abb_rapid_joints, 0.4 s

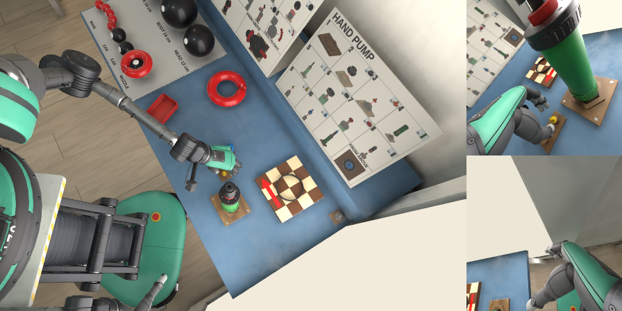R joints -36 -5 -18 139 -23 -72 107, 321 -115 941, 52 55 -65, 21 -82 -53, 96, tips 15 -12 123, 21 106 124, 4 106 125, -13 107 122, -28 104 102. L joints -2 42 -29 102 8 -51 49, 419 263 799, 0 0 -100, -99 -12 0, 33, tips 15 -22 124, 24 -70 126, 7 -70 125, -10 -40 66, -21 -39 59. Torso joints 385. Camera 474 12 1759, -3 30 -95, 100 10 0
T_ROB_R: MoveAbsJ [-35.6,-5.3,-17.9,139.2,-23.0,-72.3,106.6], vmax, fine, tool0;
T_ROB_R: g_MoveTo 96.0;
T_ROB_R: Set_thumb [15.0,-12.0,123.1];
T_ROB_R: Set_index [21.1,105.7,124.2];
T_ROB_R: Set_middle [4.0,106.3,125.3];
T_ROB_R: Set_ring [-12.5,106.7,121.6];
T_ROB_R: Set_little [-28.1,104.4,102.2];
T_ROB_L: MoveAbsJ [-1.5,42.3,-28.6,101.9,8.2,-50.9,48.8], vmax, fine, tool0;
T_ROB_L: g_MoveTo 33.0;
T_ROB_L: Set_thumb [15.4,-22.3,124.1];
T_ROB_L: Set_index [23.8,-70.3,125.5];
T_ROB_L: Set_middle [6.5,-70.2,125.2];
T_ROB_L: Set_ring [-10.0,-40.2,66.0];
T_ROB_L: Set_little [-21.1,-38.8,59.1];
Set_torso [385.3];

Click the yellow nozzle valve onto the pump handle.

T_ROB_R: Set_thumb [14.9,-12.0,123.1];
T_ROB_L: MoveAbsJ [-1.1,39.7,-29.7,97.0,5.8,-47.4,49.0], vmax, fine, tool0;
T_ROB_L: g_MoveTo 20.0;
T_ROB_L: Set_thumb [15.5,-27.5,124.2];
T_ROB_L: Set_index [23.8,-60.7,125.6];
T_ROB_L: Set_middle [6.5,-62.4,125.2];
T_ROB_L: Set_ring [-10.1,-40.0,65.4];
T_ROB_L: Set_little [-21.6,-38.7,58.9];
